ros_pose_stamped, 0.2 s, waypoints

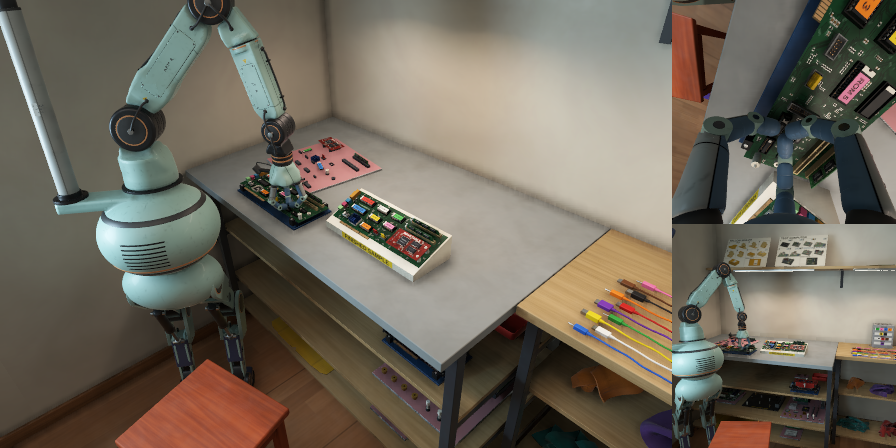R -33 -370 35, 0 0 -100, 57 -82 0, 6, tips 0 -13 133, 7 6 132, -8 6 132. Base. Camera -1304 -469 805, 83 -2 -55, -7 -100 -6
pose: {position: {x: -0.0329, y: -0.3696, z: 0.0347}, orientation: {x: -0.954, y: -0.300, z: 0.002, w: 0.002}}
gripper: {position: 0.0062}
thumb: {thumb_x: 0.0000, thumb_y: -0.0134, thumb_z: 0.1329}
index: {index_x: 0.0068, index_y: 0.0064, index_z: 0.1320}
middle: {middle_x: -0.0083, middle_y: 0.0065, middle_z: 0.1317}
base: {forward: 0.0000, left: 0.0000, turn_left: 0.000}

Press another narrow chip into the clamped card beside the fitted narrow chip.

pose: {position: {x: -0.0329, y: -0.3696, z: 0.0317}, orientation: {x: -0.954, y: -0.300, z: 0.002, w: 0.002}}
gripper: {position: 0.0025}
thumb: {thumb_x: 0.0000, thumb_y: -0.0115, thumb_z: 0.1317}
index: {index_x: 0.0061, index_y: 0.0038, index_z: 0.1308}
middle: {middle_x: -0.0087, middle_y: 0.0048, middle_z: 0.1315}
